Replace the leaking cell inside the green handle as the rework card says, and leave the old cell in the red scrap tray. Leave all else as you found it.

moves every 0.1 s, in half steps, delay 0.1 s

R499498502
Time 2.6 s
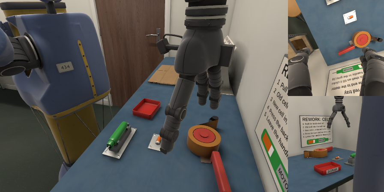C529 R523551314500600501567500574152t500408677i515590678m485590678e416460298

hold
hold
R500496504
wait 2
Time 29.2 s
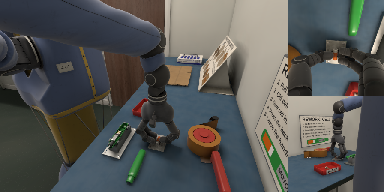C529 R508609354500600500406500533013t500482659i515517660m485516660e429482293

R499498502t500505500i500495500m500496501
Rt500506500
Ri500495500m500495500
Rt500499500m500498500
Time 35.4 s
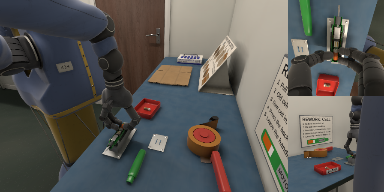C529 R474598362501600500405501533013t500481659i515516660m485516660e408474286

R500484504
R498474504t500501500i500501500m500501500
R499470502m500500499
R499470502
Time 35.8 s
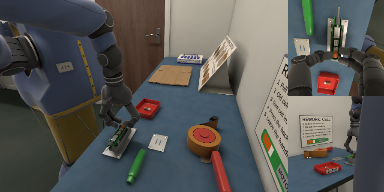C529 R474595363501600500405501533014t500480659i515517660m485517661e407471287

R501474503499500502500t500501500
R501484503
hold
hold
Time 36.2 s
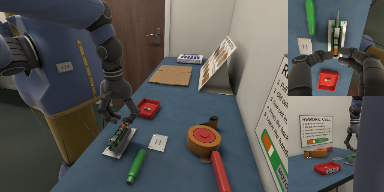C529 R474590363500600500405500533013t500482659i515517660m485517660e405469287

R508498484t500495500i500504500m500504500
R518496462t500489501i500511500m500511500
R528496440e472508484
R537496422t500494500e470510484
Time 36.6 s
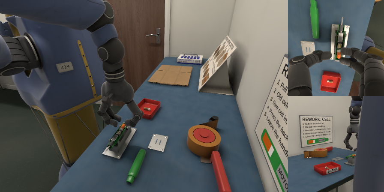C529 R477590357500600500405500533027t500474659i515524660m485524660e403470286

R539496412e473514483
R541500409e478514485
R539512419
R531528435
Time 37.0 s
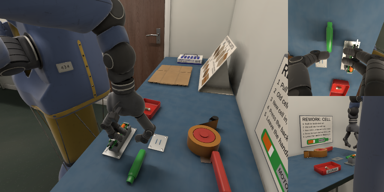C529 R486591337500600501405499533035t500471659i515528660m485528660e398471283

R517538464
R505538489
R501520503
R500506504
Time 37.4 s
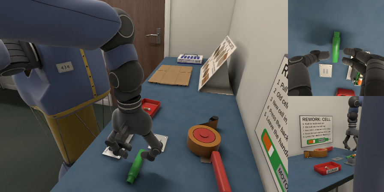C529 R489598330500600501405499533035t500471659i515528660m485528660e399477280

R500498504498498499500
hold
hold
R499514502
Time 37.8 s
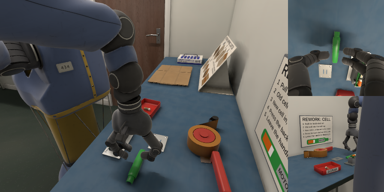C529 R489599330500600500405500532035t500471659i515528660m485528660e399478280

R499530502e507518494
R498538504
R500534504
R498528504
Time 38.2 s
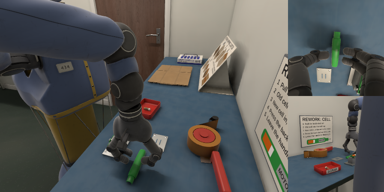C529 R489606330500600500405500532035t500471659i515528660m485528660e401480280

R499520502
hold
R501500503
hold
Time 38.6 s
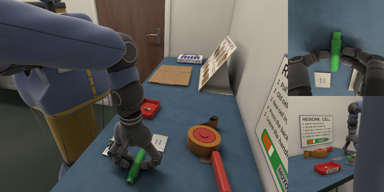C529 R489610330500600500405500532035t500471659i515528660m485528660e402484279

hold
Rt500506500i500496500m500496500
Rt500507500i500495500m500495500
Ri500495500m500495500
Ri500495500m500495500
Rt500502500i500495500m500495500
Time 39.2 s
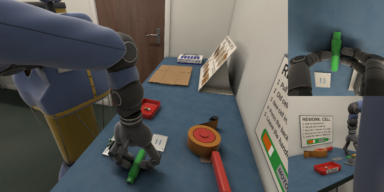C529 R489610330500600500405500532024t500477659i515524660m485524660e402484279

Ri500495500m500495500
Rt500503500i500495500m500495500
Rt500499500i500499500m500495500
Rt500501498i500498498m500499499
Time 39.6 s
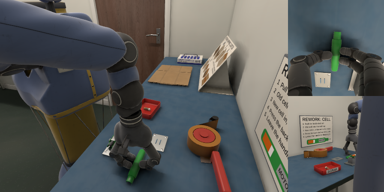C529 R489609330500600500405500532018t500478659i515519661m485518660e402484279

Rt500507496i500494497m500495497
Rt500513493i500491495m500492495
Rt500514492i500489495m500490495
Rt500515492i500488495m500489495
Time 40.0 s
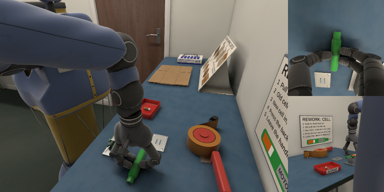C529 R489610330500600500405500532018t500478659i515519660m485518660e402484279

R499492502
R499486502
R501476503
R501468503
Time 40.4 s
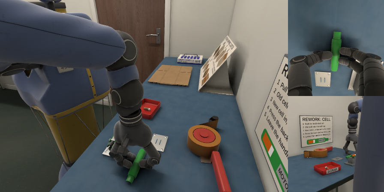C529 R489608330500600500405500532018t500478659i515519660m485518660e402483279

R499460502e488478506
R498458504e488476506
R500472504
hold
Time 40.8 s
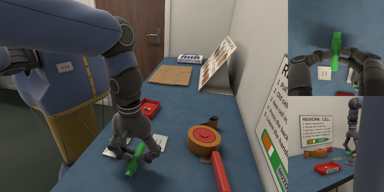C529 R489601330500600500405500532017t500478659i515519660m485518660e400478280

R500498500
hold
hold
hold
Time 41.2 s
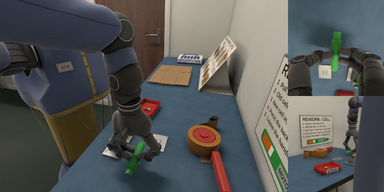C529 R489600330500600500405500532017t500478659i515519660m485518660e399478280

hold
R500498504500498500500
hold
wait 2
R499474502
